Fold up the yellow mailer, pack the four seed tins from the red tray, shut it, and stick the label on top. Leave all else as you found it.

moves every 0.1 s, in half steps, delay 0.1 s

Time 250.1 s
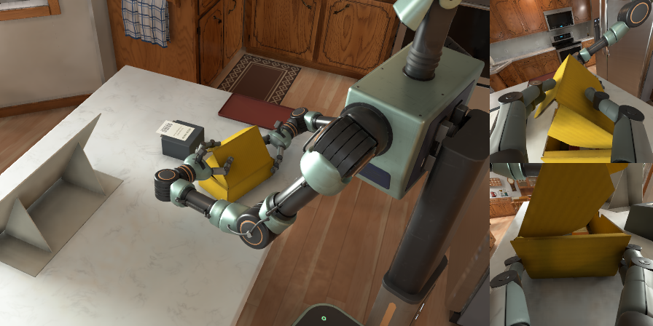C542 R524778565432521430429500570126t500424644i512575645m488574646e613727557 L495750537564514576572523435042t500525643i512471646m488459647e522727448

L503502494494498494500t500488497i500516497m500508499
Lt500493499i500513498m500500499
Lt500497500i500509499m500494501
Lt500500501i500508499m500493501
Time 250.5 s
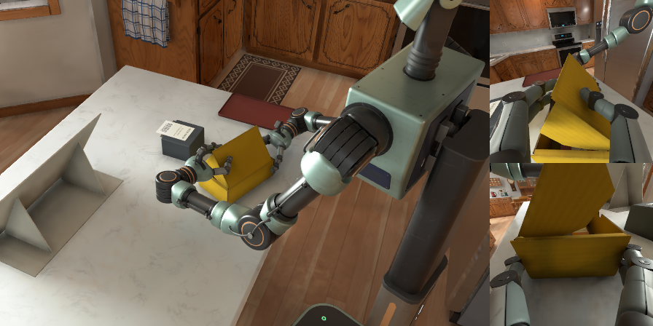C542 R524778565432520430428500570126t500424644i512575645m488574646e613727557 L496750537564514576574517435033t500521643i512473646m488468646e522727447

Lt500501501i500507499m500494501
Lt500502501i500507499m500499500
Lt500502501i500507499
Li500507499m500500499
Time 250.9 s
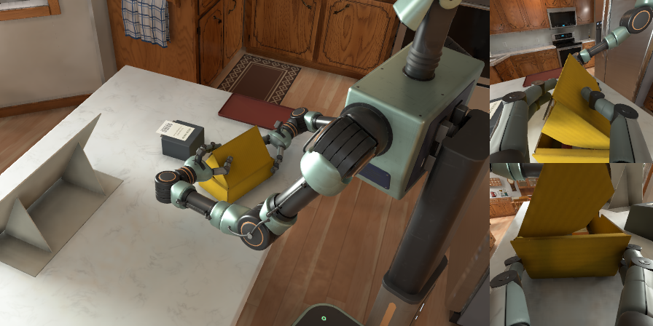C542 R524778565432521430429500570126t500424644i512575645m488574646e613727557 L495750537564514576574518435040t500524645i512471647m488461647e522727447

Lt500502500i500506499m500499500
L501502499499500499500
L497508503492500491500
L494516508483502486500i500506499
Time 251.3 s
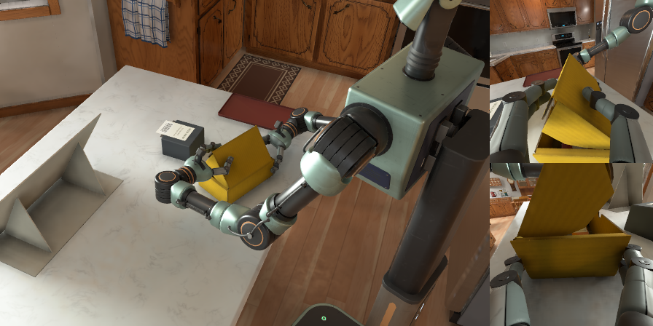C542 R524778565432521430429500570126t500424644i512575645m488574646e613727557 L495750537564513576574517435043t500526645i512471647m488460647e522727447

L491520511476502481500
L490522510475500480500i500505499
L491522508473500481500
Rt500532508i500478507m500476507 L496520507475500483500
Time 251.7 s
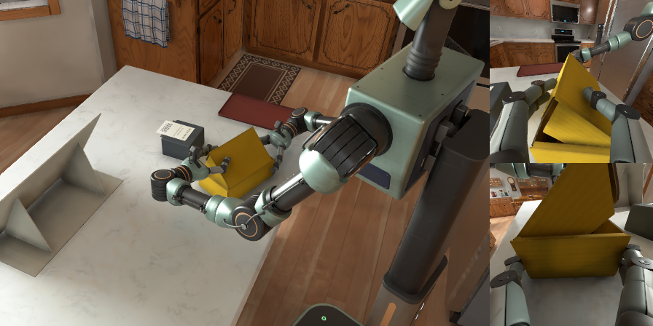C542 R524778565432521430428500570126t500424644i512575645m488574646e613727557 L492754539566516574575498434044t500526645i512471647m488459647e518724453

L497518506477498486500
L497518503479498487500
L497518503480500489500
R501498499 L500514503483500489500
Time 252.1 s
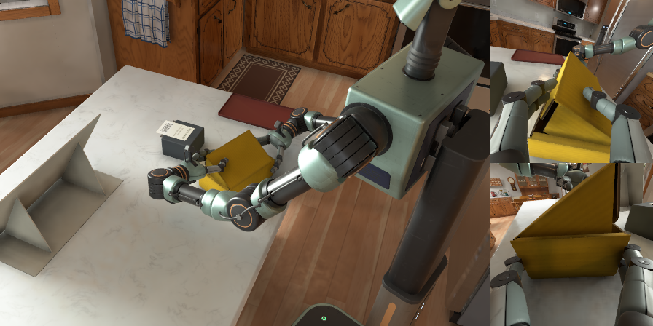C542 R524778565432521430428500570126t500424644i512575646m488575646e613727557 L491758541567520571574479436044t500527645i512471647m488459647e515721457

L501508501
L503504497496500499500
hold
hold
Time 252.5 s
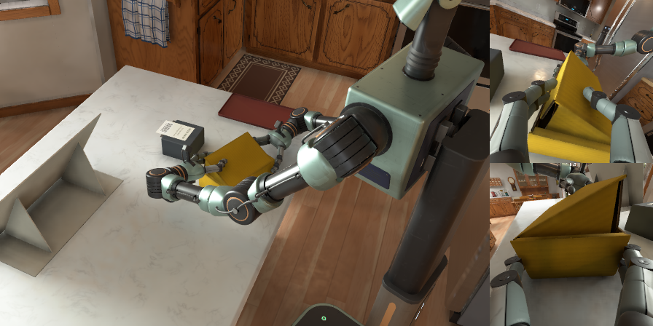C542 R524778565432521430428500570126t500424644i512575646m488574646e613727557 L490760542568522570573470438044t500527645i512472647m488459647e513719460

L493502499504486507500i500503500
L484506498508474511500i500501500m500501500
L482506501508476514500t500500499i500498500m500499500
L483504506503486517500t500501500i500496500m500497500
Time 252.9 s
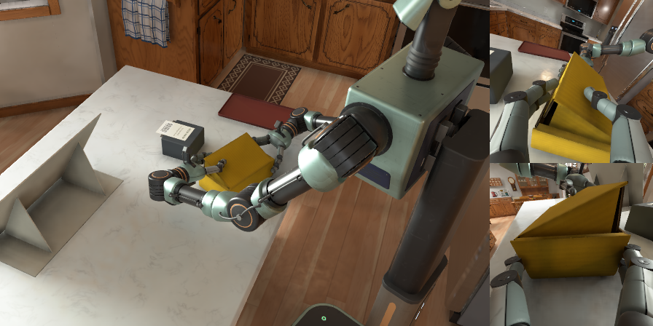C542 R524778566432521430428500570126t500424645i512575646m488575646e613727557 L488761542560523576579475445044t500528646i512473647m488460647e517723455

L484504510500492520500t500502500i500494500m500495500
L487506510497494520500t500504500i500493500m500494500
L489508511493496518500t500509500i500491500
L489512511490498518500t500509500m500499500
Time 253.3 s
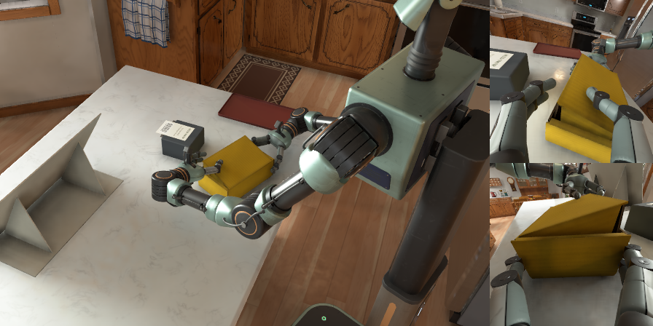C542 R524778565432520430429500570126t500424645i512576645m488575646e613727557 L485762544551530581586485451053t500533646i512468647m488456647e519724453

L489516511487498515500t500508500m500503500
L490520510486496511500m500505500
L496520504490496507500i500500499m500507500
L501518501t500499500m500506500
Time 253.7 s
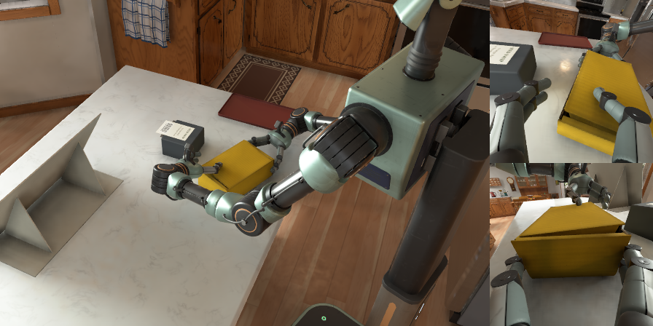C542 R524778566431521430429500570126t500425645i512576645m488575646e613727557 L482766546546542578588490453067t500544646i512462647m488456647e519724455

Lt500497500
Lt500496499
Lt500495499
Lt500494500
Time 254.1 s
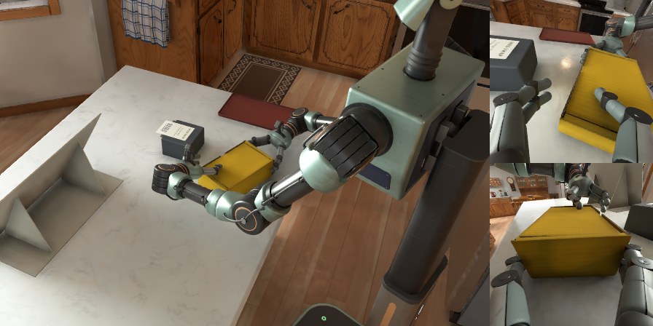C542 R524778565431521430429500570126t500425645i512576645m488575646e613727557 L482768546545543578588490454065t500544645i512462646m488462647e518724456

Lt500493500
L501504499t500492500
Rt500524507i500483506m500480506 Lt500492500
Rt500508503i500494503m500493503 Lt500491500
Rt500499500i500501500m500501500 Lt500490500
Rt500498499i500501499m500502499
Rt500497499i500501499m500502499 Lt500490500
Rt500497498i500502498m500503498
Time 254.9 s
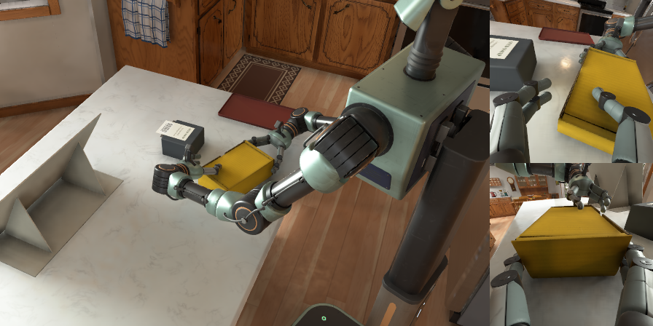C542 R524778565432521430429500570126t500422644i512580644m488579644e613727557 L482768546546543578588490454061t500541645i512462646m488462647e518724456

Rt500489493i500508494m500508494
Rt500492494i500509493m500509493
Rt500494496i500505496m500505496 Lt500492499
Rt500499499i500501500m500501499
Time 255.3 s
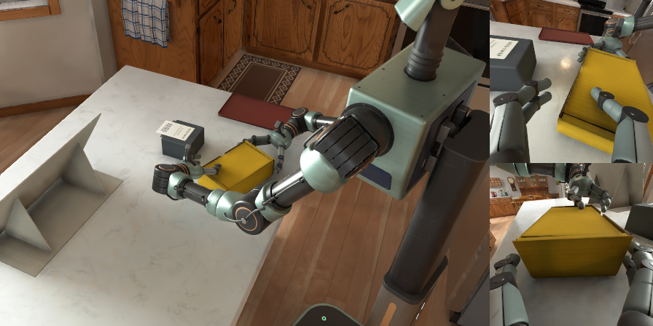C542 R524778565432521430428500570126t500414638i512587638m488586639e613727557 L482768546546543578588490454060t500539646i512462646m488462647e518724456

Ri500498502 L500504500
L500486500
L496468496
L485450482t500501500
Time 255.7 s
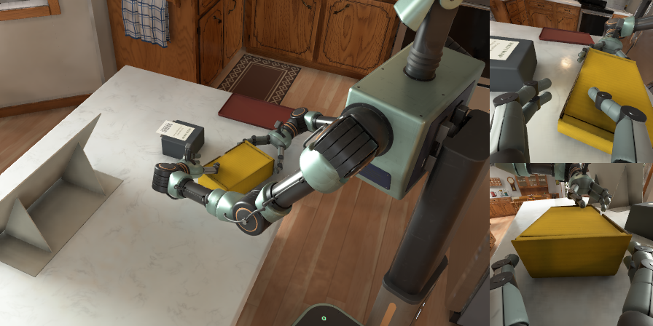C542 R524778566432521430428500570126t500413638i512586639m488586639e613727557 L482766546545544578588490454054t500533645i512462646m488462647e519724456

R504496499501500499500 L471444462t500506501
R510494504510500493500 L457448447
R515490510517500486500 L451458445t500505500
R517488514520500480500 L454456450
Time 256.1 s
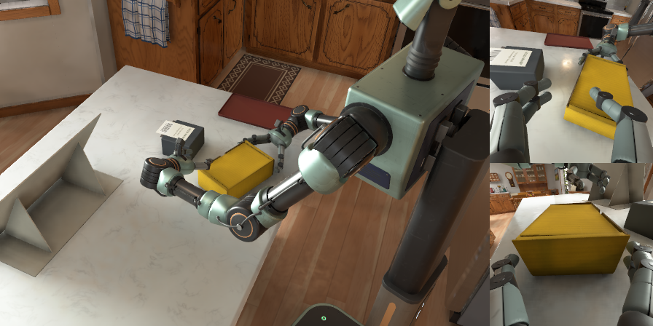C542 R525778567433526431428500570126t500413638i512586640m488586639e615728556 L474756538545544578589491454058t500537646i512462646m488462647e516723450

R518486519519500482500 L466456463
R530474530511500489500 L482470479
R539464540
R531472528
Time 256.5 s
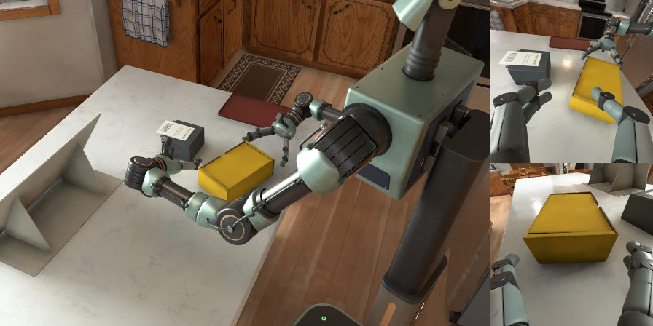C542 R530774572436541435428500570126t500413638i512585640m488586639e621730554 L467749532545544578588491454060t500539645i512462646m488462647e510720445

R514488511
L503498500
hold
hold
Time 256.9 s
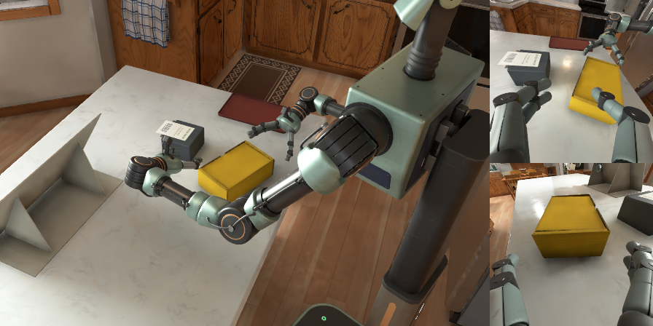C542 R533772575436540434428500570126t500413638i512585640m488586639e624730557 L468749532545544578588491454060t500539645i512462646m488462647e510720445

hold
R500484500496506493500t500503503i500495504m500496503 L469474472504494516500t500492500i500508500m500508499
R497470503490512487500 L437450442507488533500t500488500i500512500m500512499
R496462501487514484500t500504503i500494504m500496503 L427432426510488541500t500488500i500512500m500512500
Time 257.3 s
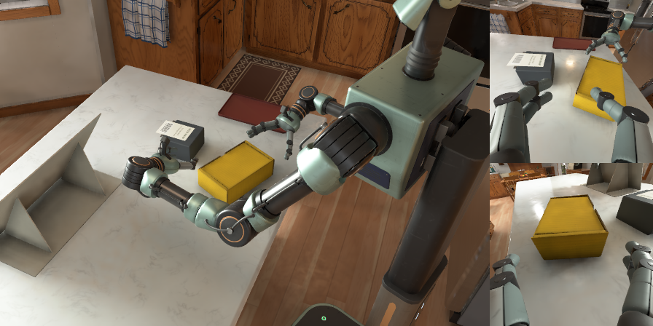C542 R532770575436541435430504572126t500414639i512584641m488584640e624730556 L463746528539546580590498457054t500536645i512465646m488465646e509720442

R496460499487514484500t500507504i500492504m500495503 L434426425512492544500t500499500i500501500m500501500
R494460500487514484500i500492503m500495503 L442420430514496545500t500493498i500505499m500505499
R494460503487514484500t500505503i500493503m500495503 L450412432514498548500t500497500i500503500m500503500
R494460503486514486500t500504502i500495502m500495503 L459406433514502548500t500493499i500505499m500505499
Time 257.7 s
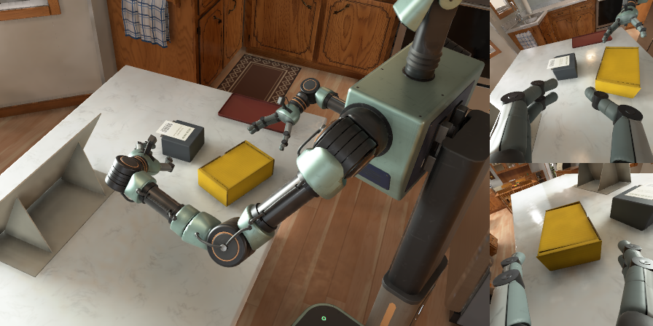C542 R531762575434543438440519578126t500421643i512575645m488579644e626731556 L448731513520548586587531463038t500528645i512473646m488473646e505714424

R496460499486512486500i500493501m500495503 L465404433515508550500t500486496i500511497m500511497
R496458499486512486500t500503501m500495501 L468402433517512551500t500500501i500501500m500500501
R494456497486514486500t500504501m500494501 L468404433517512551500t500493498i500506499m500506499
R496458499485514484500t500504500i500496499m500495500 L464406435517510551500t500506503i500497502m500497502
